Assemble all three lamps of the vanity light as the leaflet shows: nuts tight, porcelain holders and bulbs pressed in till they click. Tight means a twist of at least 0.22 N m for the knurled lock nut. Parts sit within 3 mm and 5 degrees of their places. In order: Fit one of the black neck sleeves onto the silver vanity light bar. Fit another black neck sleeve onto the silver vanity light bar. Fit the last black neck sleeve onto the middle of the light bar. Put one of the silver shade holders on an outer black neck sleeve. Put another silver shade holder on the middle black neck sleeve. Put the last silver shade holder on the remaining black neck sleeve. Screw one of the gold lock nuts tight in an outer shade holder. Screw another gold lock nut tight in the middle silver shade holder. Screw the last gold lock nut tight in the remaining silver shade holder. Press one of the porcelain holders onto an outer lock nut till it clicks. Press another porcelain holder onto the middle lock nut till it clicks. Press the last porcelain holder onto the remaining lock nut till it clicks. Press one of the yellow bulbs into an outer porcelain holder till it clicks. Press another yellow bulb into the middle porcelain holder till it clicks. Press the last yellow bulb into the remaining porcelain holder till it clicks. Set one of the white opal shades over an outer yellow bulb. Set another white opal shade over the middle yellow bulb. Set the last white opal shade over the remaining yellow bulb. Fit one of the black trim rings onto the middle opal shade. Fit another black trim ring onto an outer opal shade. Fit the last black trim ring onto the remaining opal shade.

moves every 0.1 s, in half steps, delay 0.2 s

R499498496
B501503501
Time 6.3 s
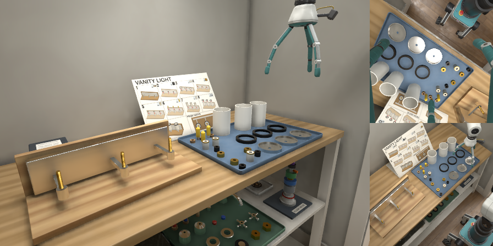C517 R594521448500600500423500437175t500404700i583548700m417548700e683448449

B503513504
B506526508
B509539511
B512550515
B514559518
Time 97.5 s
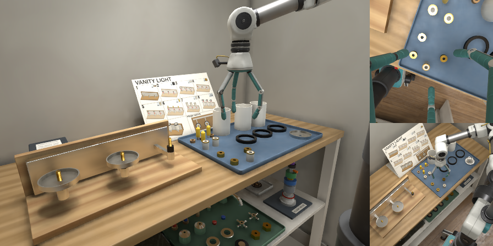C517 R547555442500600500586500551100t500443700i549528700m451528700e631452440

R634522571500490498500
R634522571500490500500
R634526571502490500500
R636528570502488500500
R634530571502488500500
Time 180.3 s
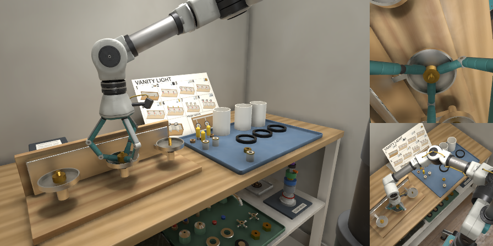C517 R454576390500600500456500410021t500483667i515508667m485509667e531467419

hold
Rt500506498i490496495m510493495
Rt500508497i489496494m511493494
Rt500507497i490496494m510493494
hold
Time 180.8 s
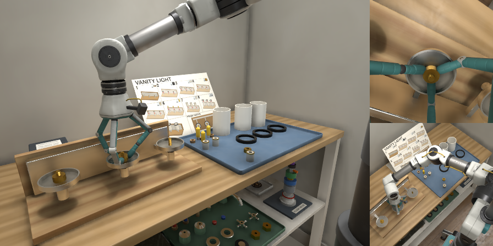C517 R454576390500600500415500447021t500483667i514508667m485509667e531466419

Rt500505498i493497496m508495496
R500496498500498500500t500502499i497499499m503498499
R500496498500496500500t500499500i501500500m499500500
R500498498500492500500t500499500i501501500m499501500
R500498498500490500500t500498500i501501500m498501500
R500498498500484500500t500498500i502501500m498501500
R501498496500472500500t500495500i504503500m496502500
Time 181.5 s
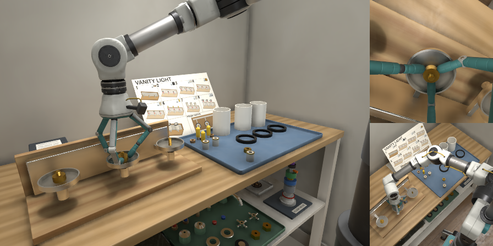C517 R454575390500600500416500445025t500481668i516509668m484510668e531466419

R501498496500436500500
R501498496500400498500
R502498498502370500500i501500500
R500498498502356500500
R500498498500350500500
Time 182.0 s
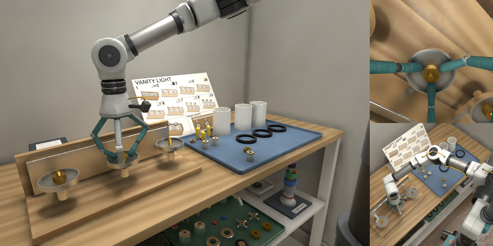C517 R454575390500600500441500419034t500476668i520512668m480512668e531467419

R502498498500350500500
R501498496500350500500
R501498496502348500500
R499498496502348500500
R499498496502348500500
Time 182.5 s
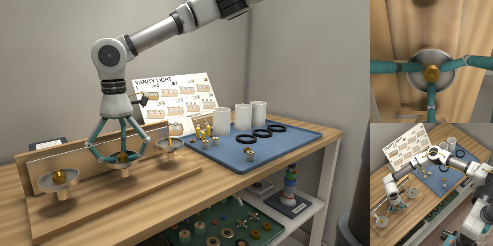C517 R454575390500600500535500406034t500476668i521512668m480512668e531467419

R500498498500348500500
R502498498500348500500e498498500
R502498498500350500500
R500498498500350500500
R500498498500350500500
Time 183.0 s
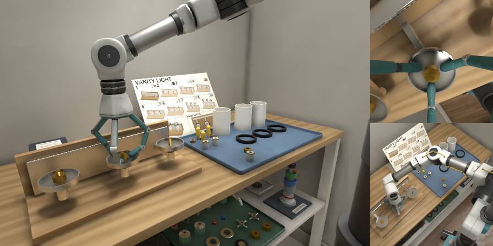C517 R454575390500600500598500479034t500476668i521512668m480512668e531467419

R500498498500348500500
R502498498500348500500
R502498498500348500500
R501498496500348500500
R499498496500348500500
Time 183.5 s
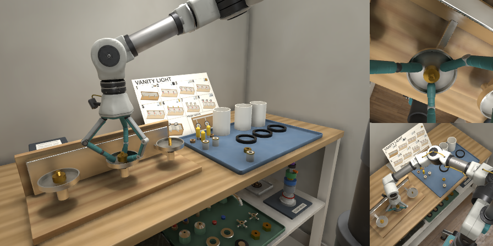C517 R454575390500600500570500571034t500476668i521512668m480512668e531467419

R499498496500348500500
R500498498500350500500
R500498498500350500500
R500498498500350500500
R500498498500348500500e498496498
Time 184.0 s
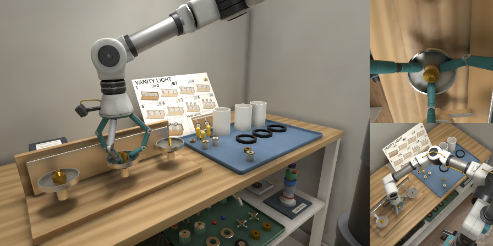C517 R454575390500600500478500597034t500476668i521512668m480512668e531468419

R500498498500356500500
R500498498500392500500
hold
hold
hold
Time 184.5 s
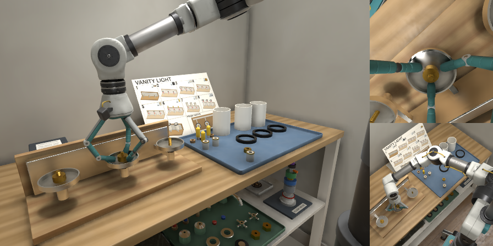C517 R454575390500600500410500543034t500476668i521512668m480512668e531467419

R501498496
hold
Rt500503500i497499500m503499500
R502498498502502500500t500505500i496498500m505498500
R500498498500506500500t500505500i496498500m505497500
R500498498500510500500t500505500i496497500m504497500
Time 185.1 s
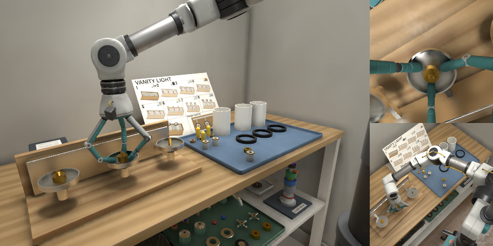C517 R454575390500600500407500537032t500478668i519511668m481511668e531467419

R500498498500514500500t500505500i496497500m501499500
R501498496500526500500t500500499i496497500
R501498496502542500500t500504497i496498497m505497497
R500498498500574500500t500511493i488494492m513492492
R502498498500604500500t500514492i485493490m516490490
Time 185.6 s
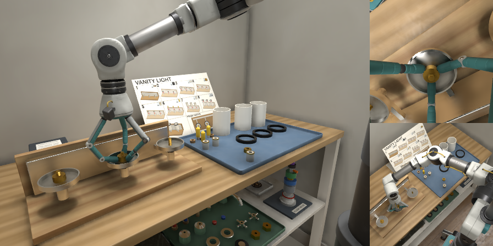C517 R454575390500600500411500545023t500482668i515508668m484510668e531467419

R500498498500628502500i486493492
R500498498500640500500m515490491
R500496498500646500500i485492492
R500496498500646500500i485492491
R500496498500648500500t500513493i483491490m517489490
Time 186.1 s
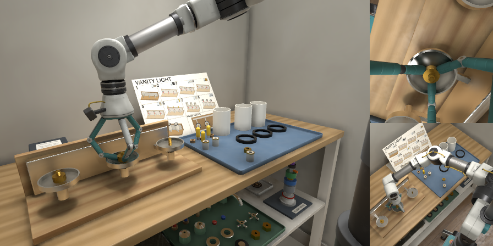C517 R454576390500600500463500593021t500484666i515508667m485509667e531468419

R502496498500646500500t500515492i482490489m519488488
R501496496500648500500t500516490i480490487m521487486e500496500
R501496496500646500500
R499496496500646500500t500516491m520487487
R501496496500646500500
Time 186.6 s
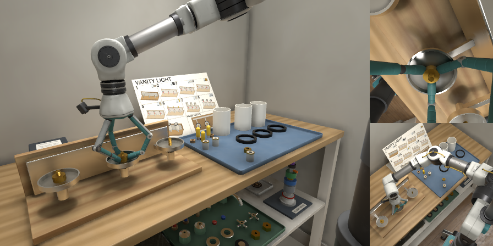C517 R454576390500600500556500583021t500484666i515508667m485509667e531467419

R501496496502648502500
R501496496502648502500
R499496496502648500500
R499496496500646500500
R499496496500646500500
